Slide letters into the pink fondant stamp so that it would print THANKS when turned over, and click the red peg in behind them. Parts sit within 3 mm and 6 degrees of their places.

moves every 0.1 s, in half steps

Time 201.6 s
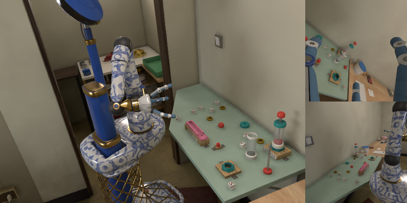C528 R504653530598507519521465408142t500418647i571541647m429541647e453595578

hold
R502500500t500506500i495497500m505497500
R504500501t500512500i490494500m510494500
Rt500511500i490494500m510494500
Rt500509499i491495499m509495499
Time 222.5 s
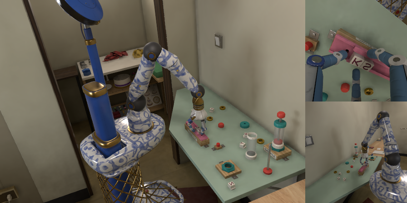C528 R540729571499600502463498593048t500471646i529517646m472516646e489603567

R500498498i498498501m501499501
R500496492500502500500t500499501i497498501
R506494472500504500500
R512494449500508500500i498499500
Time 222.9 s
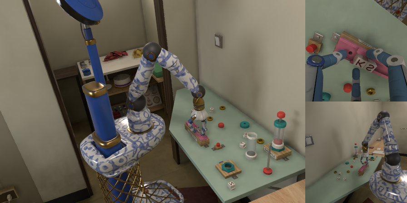C528 R541728567499600502465498594045t500470647i527516647m473515647e489603566

R519494416500512500500
R524496391498516500500
R527498374498520500500
R528498370498520500500
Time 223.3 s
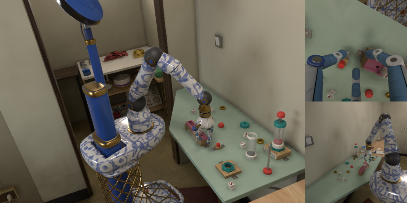C528 R546728548499600502475498597044t500470647i526515647m474515647e490607558

R529498367498520498500
R530500369498520498500
R530500369498520498500
R529500367498520500500
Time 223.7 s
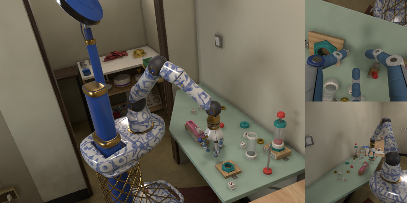C528 R553727517500600502491498600044t500470647i526515647m474515647e494614546

R529500367498520500500
R530500369496520499500
R530502371496520499500
R527506378498518498500
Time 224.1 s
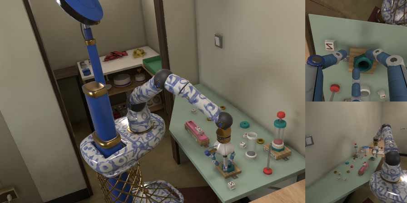C528 R559728490499600501506499600044t500470647i526515647m474515647e500627534

R524518401498514498500
R518526429498510498500
R512522461498506498500
R506516482498504498500
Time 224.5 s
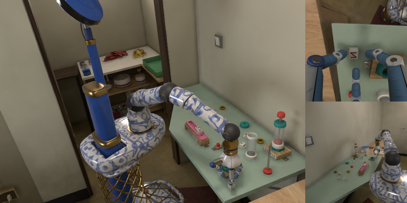C528 R562732477500600501512499599044t500470647i526515647m474515647e504641526

hold
hold
hold
hold
hold
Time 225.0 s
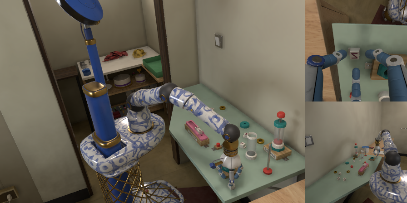C528 R563733477500600500513500599044t500470647i526515647m474515647e504642526

R504502499t500506500i495497500m505497500
R505506497
R507514496t500505500i495497500m505497500
R505522497t500504498i495497498m506497498
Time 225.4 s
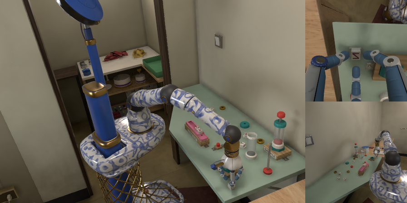C528 R564735476500600500513500599032t500476647i521512647m479512647e505643526

R504526499t500501500i499499500m502499500
R502524500t500503500i498499500m502499500
R500518500t500504501i497498501m503498501
R500510500t500505500i496498500m504498500
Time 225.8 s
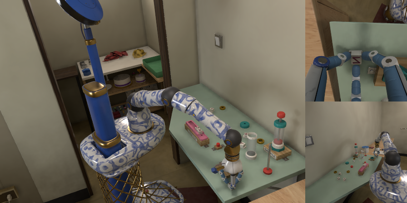C528 R564739476500600500513500599025t500480647i518511647m482510647e506646525

R500504500t500503500i498499500m505497500
Rt500500499i500500499m505497500
Rt500502499i498498499m501499499
Rt500506498i493495497m505497497
Rt500510497i488493495m509495495
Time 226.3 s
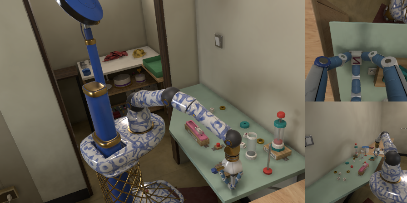C528 R564740476500600500513500599021t500481647i517510646m485508646e506646525

R500492502t500509496m509495495
R498482502t500509496i490493495
R499460506502502500500i490492495m509495495
R497444515502508500500
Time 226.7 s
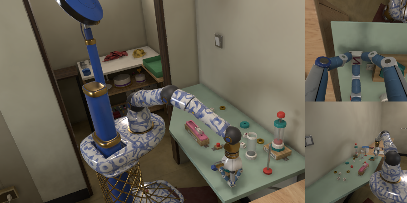C528 R564734477500600501514499599020t500482646i517511646m486508646e506644525

R492444539500524500500
R487454564500538500500
R482474590500554500500t500509496i489491494m509495495e480422551
R477490607502564500500t500510495i487490493m511494494
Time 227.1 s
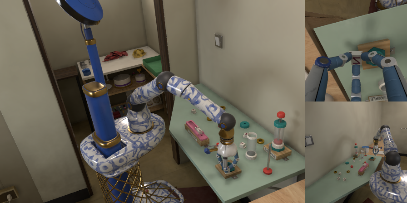C528 R561726491501600500543500590020t500482646i517510646m486508646e502630533

R474498618502570502500t500511495i486490493m512494494
R474498620502572502500
R474498620500574502500
R476498619500572502500
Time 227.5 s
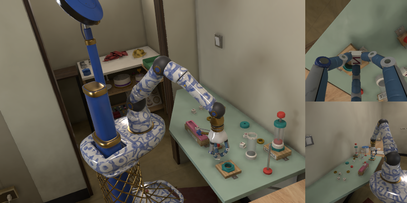C528 R555726516500600500582500557019t500482646i517510647m486508646e500616549

R476500621502572502500
R476500619502572500500
R476500618502570502500
R478502611502566502500
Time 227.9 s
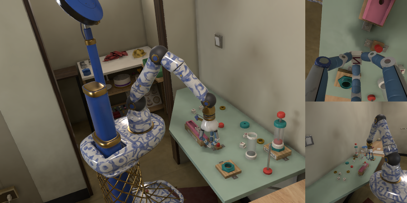C528 R550726541500600500599500510019t500482646i517510647m486508646e497608564

R482506590502554502500
R487508564502540502500i486489492m511494494
R491506537500524502500
R497502517500510500500
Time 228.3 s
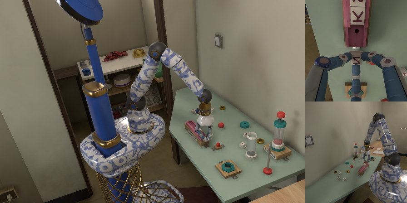C528 R547728552500600500599501485019t500482646i517510647m486508646e495606572

hold
hold
R502500500
hold
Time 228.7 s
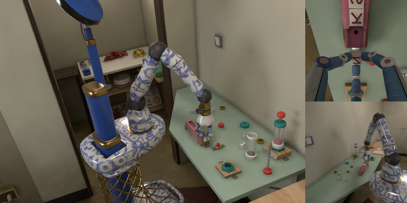C528 R547728553500600501599500485019t500482646i517510647m486508646e495605572

hold
R500500500502500502500
R498502500506502501500
R497502505509502502500
R494502509509500502500
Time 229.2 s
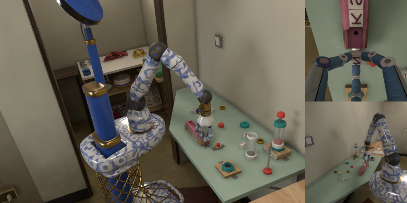C528 R547728553499600503599501484019t500482646i517510647m486508646e496606571

R492502520
R489502527
R488502531
R489504533t501511495i486488492m510494495
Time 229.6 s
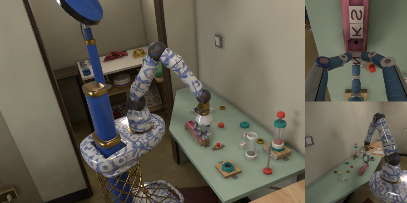C528 R545728558498600506599502484019t500482646i517510647m486508646e494605572

R489504533
R487502533
R487502535
R487502535
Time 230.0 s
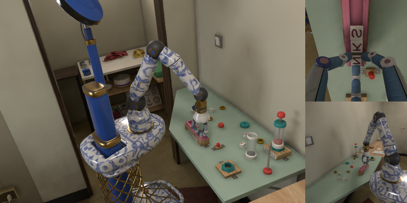C528 R542729565499600506599502484019t500482646i516510646m486508646e492604575

R488502531
R491502524t500508496i490491494m508495496
R494502518t500503499i497497498m503498499
R498502511t500499500i501500500m499500500
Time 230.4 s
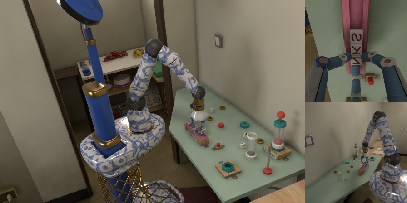C528 R540729570498600506599502484020t500481646i517510646m486508646e491603577

R499502504t500499500i501501500m499501500
Rt500498500i501501500m498501500
Rt500498500i502501500m498502500
Rt500494500i505502500m494504500
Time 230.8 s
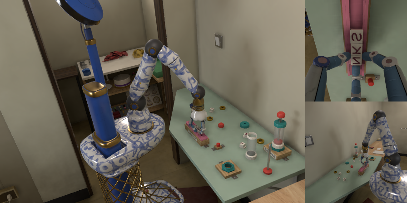C528 R540729571498600506599503484025t500479647i519512647m484509646e491603577

Rt500491500i508504500m491505500
Ri506503500m492505500
hold
R500498500
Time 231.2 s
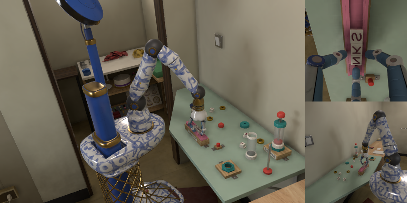C528 R540729571498600506599503484042t500470647i525515647m475514646e491603577

R500492500
R500482502
R501472514500502500500
R500468531500504500500
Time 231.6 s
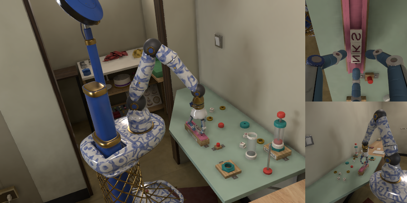C528 R540726572498600506599503484044t500470647i526515647m475515646e488602578

R501478563500508500500
R499490594498510500500
R501498620498512500500
R501500633498514500500
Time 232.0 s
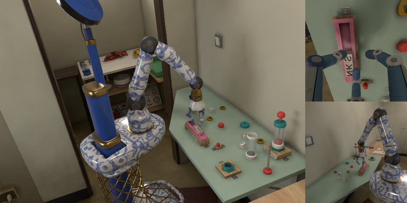C528 R540723586499600505598502478044t500470647i526515647m475515646e485600585

R500500637498516500500
R499500639498516498500
R501500639498514498500
R500502637498514500500
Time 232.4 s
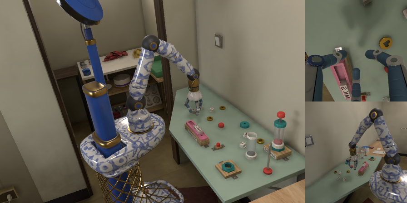C528 R540723618500600502594501467044t500470647i526515647m475515646e487602596

R500512635500516500500
R500524625500514498500
R501538600500510498500
R501544573500508498500
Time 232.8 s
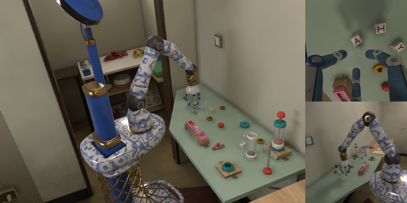C528 R539727643500600500591500458044t500470647i526515647m475515646e492608609

R500536541
R499522516502502500500
hold
R502502498
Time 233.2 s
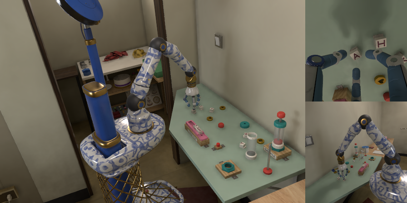C528 R539733648500600500590500456044t500470647i526515647m475515646e495611614

hold
hold
R500502498t500505500i496497500m503498501
R499506496500498500500
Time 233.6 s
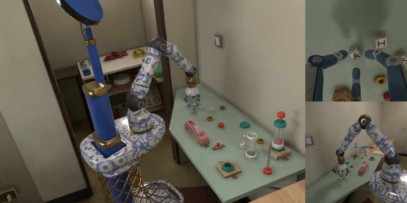C528 R539733648500600500590500456040t500473647i524514647m476514647e495611614

R499514494t500505500i496497500m504498500
R499522494500498500500t500502499i498499499
R499526496t500505498i493496497m507496497
R500526498t500504500i496498500m504497500
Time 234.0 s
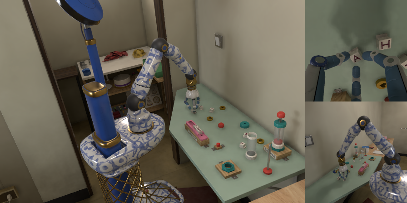C528 R539738647500600500590500457028t500478645i519511645m481511645e497612615

R500518500
R500510500t500502501i498499501m502499501
Rt500499500i497498500m499500500
Ri496498500
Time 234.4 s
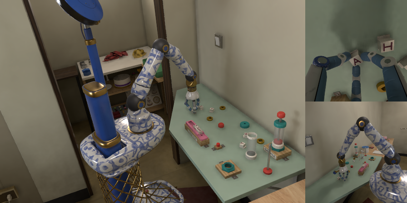C528 R539740647500600500590500457025t500479646i517510646m482511647e498614616

Rt500501500i501500500m500499500
Rt500505499i497498498m506497498
Rt500506498i495497497m507496497
hold
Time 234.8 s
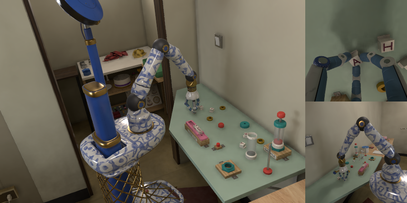C528 R539740647500600500590500457021t500481646i515508645m483510646e498614616

R500498500t500505498i494497498m507495497
R500492500t500506498i493496497m508494497
R500480500t500507497m509494496
R499454496500502500500e483478477
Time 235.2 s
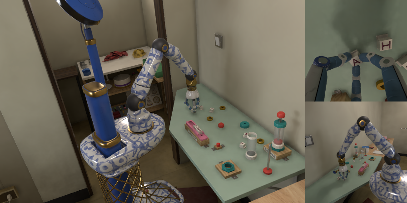C528 R539737647500600500590500457021t500481646i514508645m483510646e498613615

R500428490500506500500
R503416465500518500500
R506418440500532502500i492496496m509493495
R507442409500550502500t500508497i491495496m510492495
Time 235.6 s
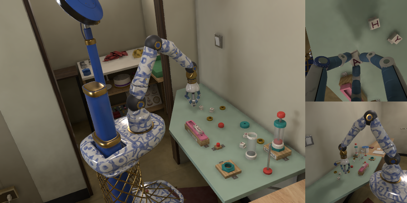C528 R540720638500600501582501443020t500481646i514508645m483510646e489605606

R509468386500562502500t500509496i490495495m512491494
R510488373500568502500t500510496i489494495
R509496367498572500500
R509500369498572500500i490495495
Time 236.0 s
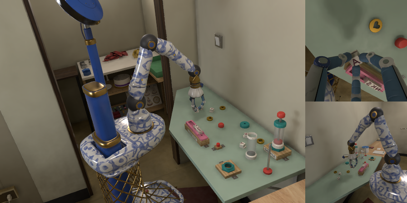C528 R542718612500600501544501410020t500481646i514508645m483510646e484601597

R509500369498572500500m512491493
R511500367498572500500
R511500367498572500500
R509500369500572500500
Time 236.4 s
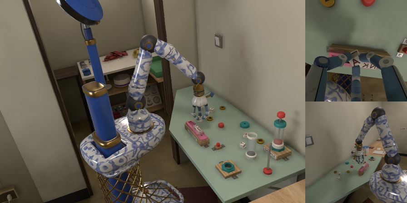C528 R544718585500600502494502400020t500481646i513508645m483509646e484600590

R509504367498572500500
R510514371498568500500
R510526381498564500500
R508538404498552500500
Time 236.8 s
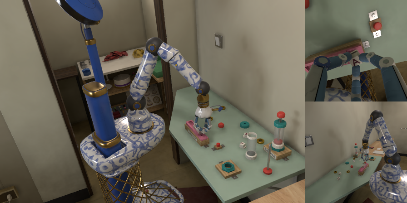C528 R547722559500600502448501415020t500481646i513508645m483509646e492603585

R506544431498538500500
R502534461498520500500
R501520485498508498500
R502508498
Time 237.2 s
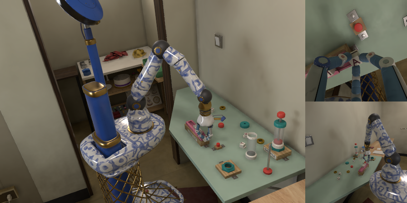C528 R547728552500600501437501423020t500481646i513508645m483509646e499607582

hold
hold
hold
R498500500502500500500
R498500500502500502500
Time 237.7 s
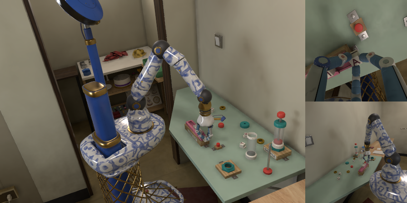C528 R547728552500600501437501423020t500481646i513508645m483509646e499607582

R497500505502500502500
R494500511502500502500
R492500522
R490500529
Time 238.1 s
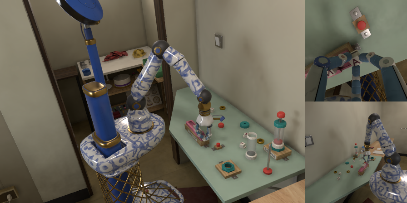C528 R546728554499600503437502423020t500481646i513508645m483509646e499607583

R489502533
R487504533502500500500
R487504533
R487502533
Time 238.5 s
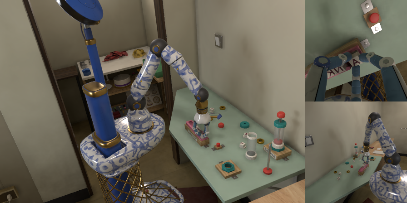C528 R544729561500600503437502423020t500481646i514508645m484510646e496605585

R487502535500500502500i491494495m511490493
R489502533
R490502529
R489502527t500508497i493496497m509492496
